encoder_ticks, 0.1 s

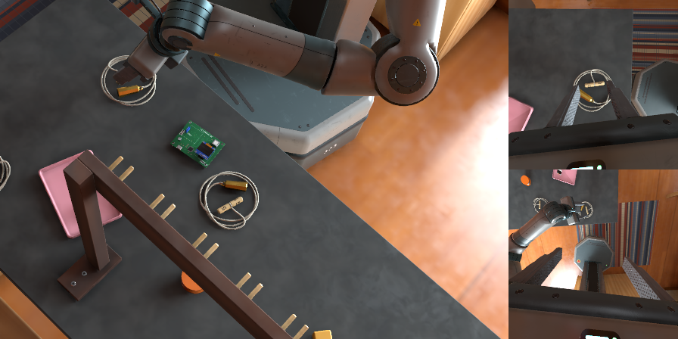R joints 113 6 -74 100 -63 103 -79, 437 72 575, 0 0 -100, 0 -100 0, 128. L joints 31 39 -50 106 56 -72 -19, 554 149 60, 17 -40 -90, -92 -39 1, 57. Torso joints 853. Camera 927 816 1322, -32 -27 -91, -81 58 11
3335,2117,1210,3187,1326,3221,1144,128,2401,2492,1479,3259,2691,1231,1835,57,853

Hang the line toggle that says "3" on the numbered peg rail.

3335,2117,1210,3187,1326,3221,1144,128,2398,2489,1477,3253,2685,1239,1830,57,853
